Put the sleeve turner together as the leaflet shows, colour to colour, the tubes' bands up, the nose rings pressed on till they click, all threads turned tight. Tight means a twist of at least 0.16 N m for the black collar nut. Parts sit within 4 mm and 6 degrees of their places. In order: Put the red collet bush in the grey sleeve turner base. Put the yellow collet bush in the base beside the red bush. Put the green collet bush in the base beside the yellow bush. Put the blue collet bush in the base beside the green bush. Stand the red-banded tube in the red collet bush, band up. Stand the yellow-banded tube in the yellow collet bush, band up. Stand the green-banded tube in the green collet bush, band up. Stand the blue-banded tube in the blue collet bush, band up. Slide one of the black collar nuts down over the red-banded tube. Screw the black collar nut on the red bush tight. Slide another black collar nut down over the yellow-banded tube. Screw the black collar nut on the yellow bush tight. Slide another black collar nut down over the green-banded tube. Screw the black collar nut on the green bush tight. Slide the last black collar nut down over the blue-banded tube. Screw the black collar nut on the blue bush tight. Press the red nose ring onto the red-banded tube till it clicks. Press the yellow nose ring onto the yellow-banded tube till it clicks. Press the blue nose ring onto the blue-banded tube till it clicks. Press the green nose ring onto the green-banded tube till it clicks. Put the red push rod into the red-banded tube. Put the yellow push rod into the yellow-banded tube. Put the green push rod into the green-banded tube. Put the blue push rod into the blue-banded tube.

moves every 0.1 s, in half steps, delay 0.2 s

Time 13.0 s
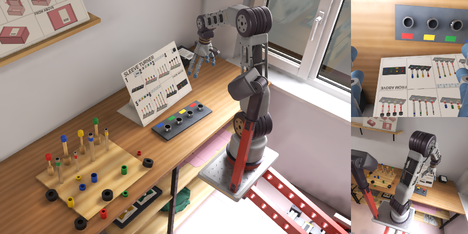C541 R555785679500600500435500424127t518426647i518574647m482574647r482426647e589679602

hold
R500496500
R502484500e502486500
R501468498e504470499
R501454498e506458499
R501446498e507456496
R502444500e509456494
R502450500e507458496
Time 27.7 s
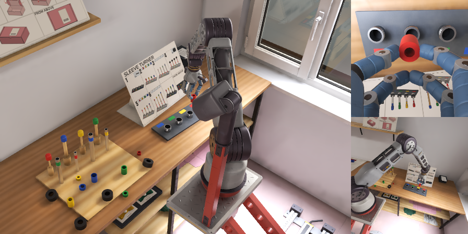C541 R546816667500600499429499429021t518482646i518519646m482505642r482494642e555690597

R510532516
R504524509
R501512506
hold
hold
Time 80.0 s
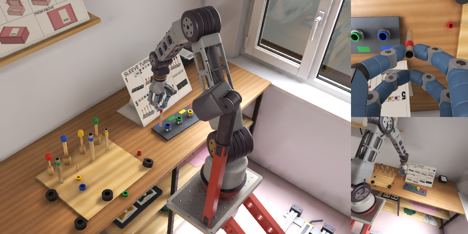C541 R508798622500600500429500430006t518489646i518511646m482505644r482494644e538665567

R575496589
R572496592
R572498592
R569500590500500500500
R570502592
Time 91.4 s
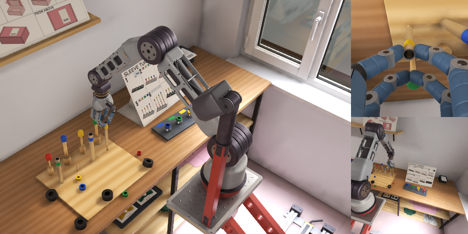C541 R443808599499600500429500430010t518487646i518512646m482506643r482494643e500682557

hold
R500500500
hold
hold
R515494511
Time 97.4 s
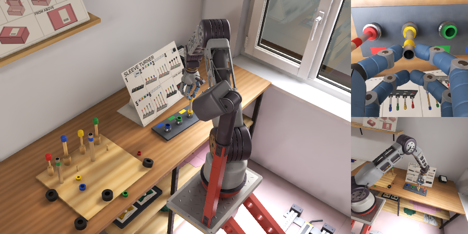C541 R543818665501600500429500430013t518486646i518514646m482507643r482493643e552691597

Rt500497500i500503500m500503500r500497500
Rt500493500i500507500m500509501r500491501
Rm500511502r500489502
Rm500510502r500490502
Rm500507502r500493502
R500498500
R498482499
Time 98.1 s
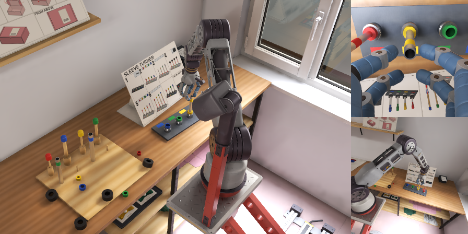C541 R543819665501600500429500430027t518479646i518521646m482518645r482483645e552691597

R494464493m500501501
R474456477r500499501
R448462457
R426470440
R418476431t500498500i500502500m500502500r500498500
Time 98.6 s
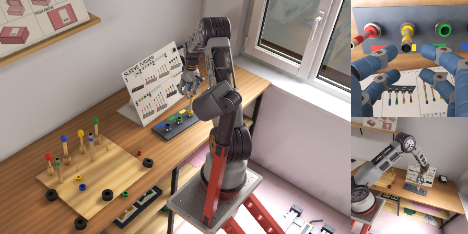C541 R541813663500600500429500430028t518478646i518521646m482522647r482479646e552687594

R412484427i500503501m500503500
R410486425r500498500
R410486427t500499500i500502500
R412486427
R412486427
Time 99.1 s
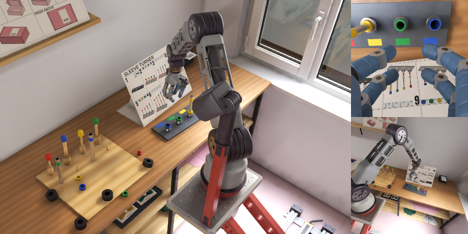C541 R520807647501600500429501430032t518476646i518524647m482524647r482476647e541677583

R410486427
R412486425
R412486425
R412486427
R410488427
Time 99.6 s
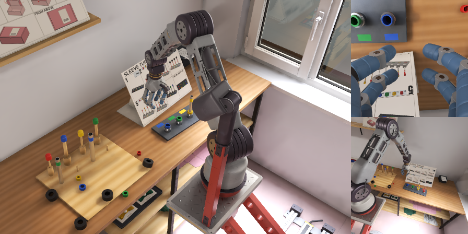C541 R497804628501600500429501430033t518476646i518525646m482525647r482476647e530672572

R412486427
R412486427
R412486427
R410486425
R410486427
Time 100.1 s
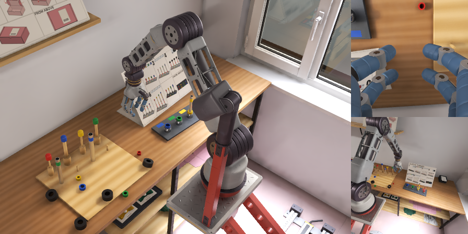C541 R475800610501600500429501430033t518476646i518525646m482525647r482476647e519669560

R410486427
R412488427499498502500
R412486427
R412486427
R412486425
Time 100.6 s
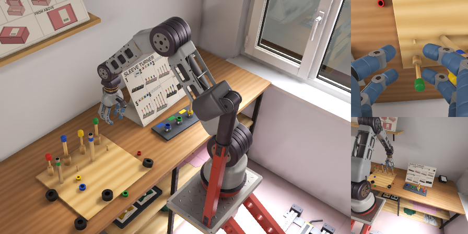C541 R450796589500600500429500429033t518476646i518525646m482525647r482476647e507671548

R410488425
R410490427
R410490427
R412494427
R412500425
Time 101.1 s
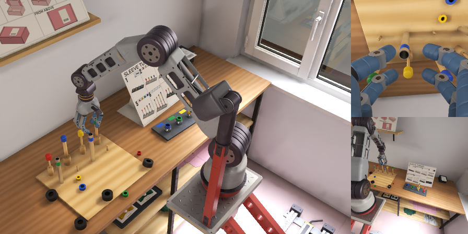C541 R430793572500600500429500429033t518476646i518525646m482525647r482476647e499674540

R412508427
R420520433
R431530443
R449538459500500502500
R467540473
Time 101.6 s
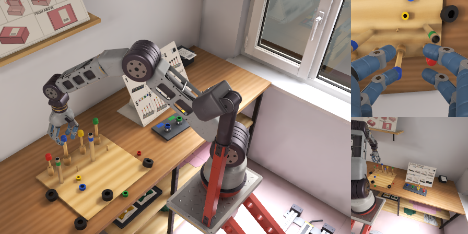C541 R408794554500600500429500429033t518476646i518525646m482525647r482476647e486684532

R482534486
R490524494
R498512499
hold
hold
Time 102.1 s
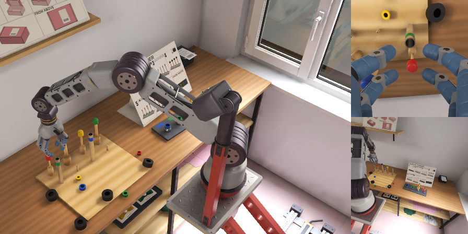C541 R400803547500600500429500429033t518476646i518525646m482525647r482476647e480692529

R500500500
hold
R498508500
R497524503500502498500
R495542503
R497552503
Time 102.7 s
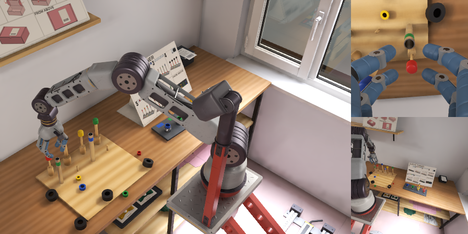C541 R399804547500600500429499429033t518476646i518525646m482525647r482476647e479693529

R498548500t500502500i500497500m500496500r500503500
R498534500m500496499r500504499
R498520500t500506498i500491497m500490497r500510497
Rt500501500i500499500m500499500r500501500
Rt500503499i500495499m500495499r500505499
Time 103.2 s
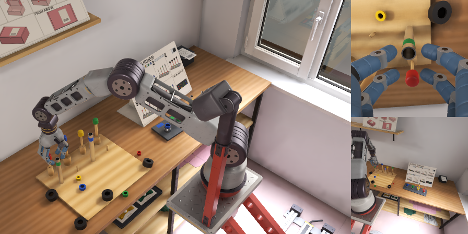C541 R399815548501600500429500430029t518478646i518522646m482521646r482479646e475699530

Rt500498501i500503501m500502501r500498501
Rt500502501i500498501m500498501r500502501
Rt500505501i500498501m500498501r500502501
Rt500504501m500497501r500504501
Rt500505500i500496500m500495500r500504500
Rt500504500i500496500r500503500
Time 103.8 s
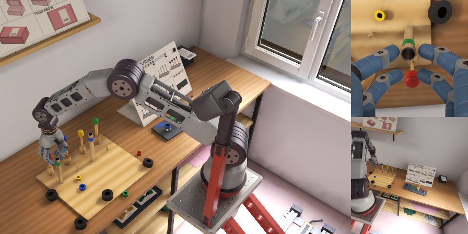C541 R399815548500600500429500430021t518482646i518518646m482517646r482483646e475700530

Rt500503499i500497499m500497499r500503499
Rt500507497i500489496m500490496r500511496
Rt500512494i500482492m500484492r500517492
Rt500514493i500479490m500483491r500518491
Rt500515494i500479491m500486494r500514493
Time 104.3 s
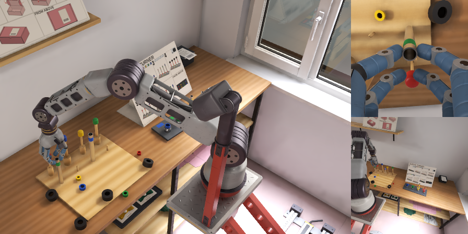C541 R399815548500600500429500430015t518486647i518516646m482511645r482489646e475700530

R500492500t500514494m500487494
R502484500
R500466500
R500454500
R500446500
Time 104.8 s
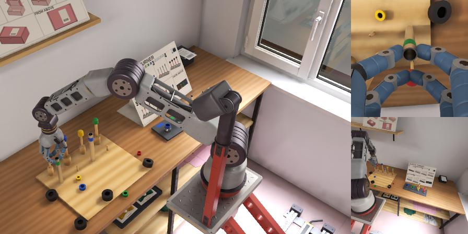C541 R399814548500600500429500430012t518487646i518515646m482506643r482495643e476699530

R500452500
R500462500
R500478500
R500490500
hold
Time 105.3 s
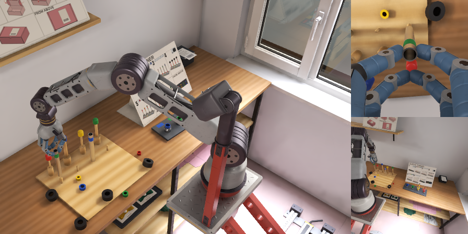C541 R399802548500600500429500430012t518487646i518515646m482506643r482495643e479693529

hold
hold
R518494508
R539488517
R562486528
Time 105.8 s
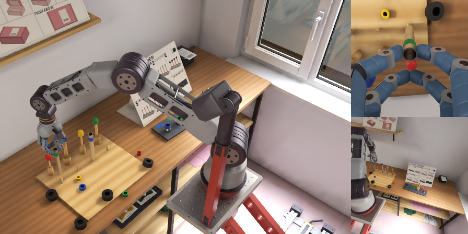C541 R399801548500600500429500430012t518487646i518515646m482506643r482495643e479693529

R578492535
R594492541
R602490545
R604490547
R604492547
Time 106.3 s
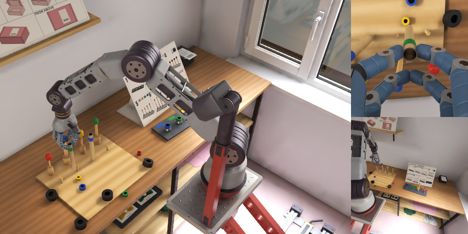C541 R415799555500600500429500430012t518487646i518515646m482506643r482495643e489681532

R604492547
R604492547
R604492547
R602492549
R601490554502500500500
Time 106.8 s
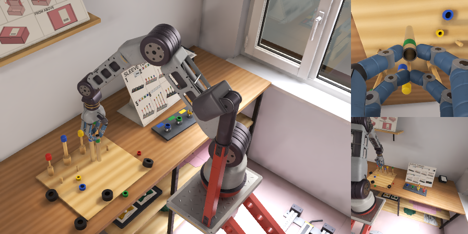C541 R441797566500600500429499430012t518487646i518515646m482506643r482495643e504669538

R599490558
R595490561
R592492566
R591492569
R588492573
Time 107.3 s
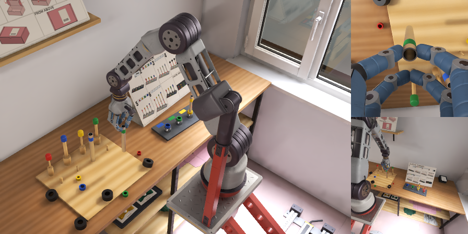C541 R466795580499600500429500430012t518487646i518515646m482506643r482495643e519661543

R584490576
R581490579
R578490582
R575490587
R571490590
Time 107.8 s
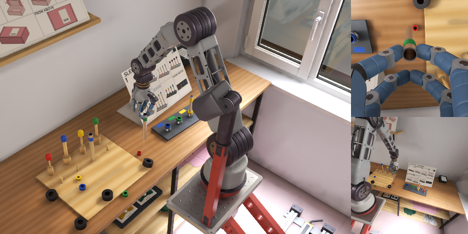C541 R489792599499600500429500430012t518487646i518515646m482506643r482495643e530659551

R569492590
R566494593
R566498593
R566504593
R565512591
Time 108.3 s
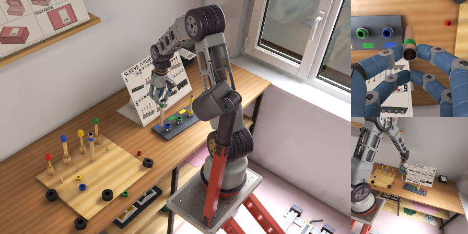C541 R507790621499600500429500430012t518487646i518515646m482506643r482495643e539661561

R557526583
R548536569
R532542548
R522540530
R510534514
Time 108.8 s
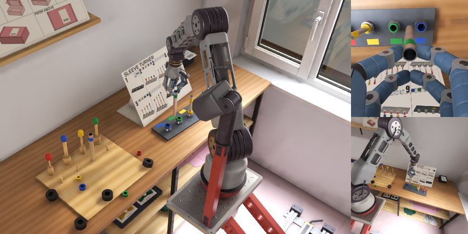C541 R522795643500600500429500430012t518487646i518515646m482506643r482495643e544669575

R506524507
R500512502
hold
Ri500479490
hold
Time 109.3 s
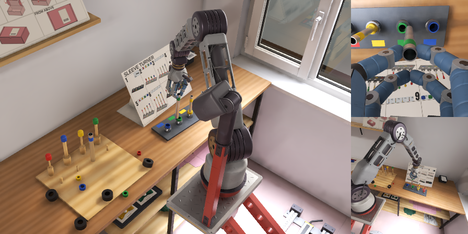C541 R525802647500600500429500430012t518487646i518515646m482506643r482495643e545674581

hold
R505504505
R511506510
R513508513
R512506514
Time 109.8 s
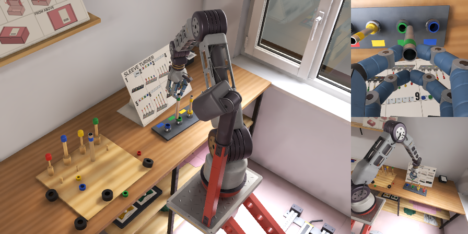C541 R525802647500600501429500430012t518487646i518515646m482506643r482495643e545674581

R511506512
R508506508
R505508505
R500510502
R500510500
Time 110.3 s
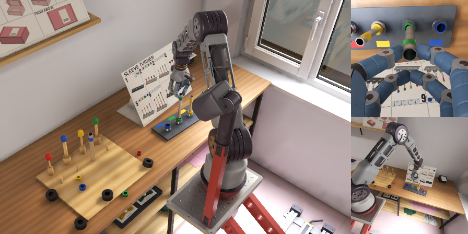C541 R528804650500600501429500430012t518487646i518515646m482506643r482495643e546676583

R500510500
R500512500
R500512500
hold
hold
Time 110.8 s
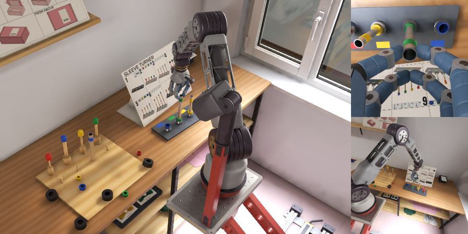C541 R528807650500600501429500430012t518487646i518515646m482506643r482495643e546677585

hold
R500508500
R500516500
R500524500
R500526500
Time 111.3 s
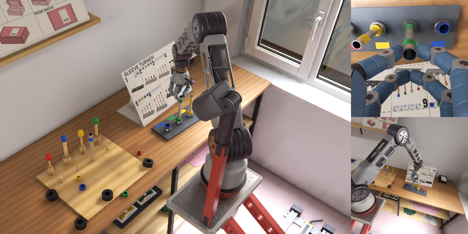C541 R528809650500600501429500430012t518487646i518515646m482506643r482495643e545678585

R500524500
R500520500t500510496i499484493m500490495r500510495
R500514500t500504499i500494498m500497499r500504499
R500508500t500499500i500501500m500501500r500499500
hold
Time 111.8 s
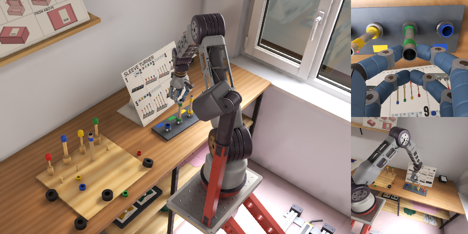C541 R528815650500600501429500430013t518486646i518515646m482506643r482494644e545682588

R500504500
Rt500499500i500501500m500501500r500499500
Rt500497500i500503500m500503500r500497500
Rt500492500i500507500m500510501r500490501
Rt500492500i500508500m500513502r500487502
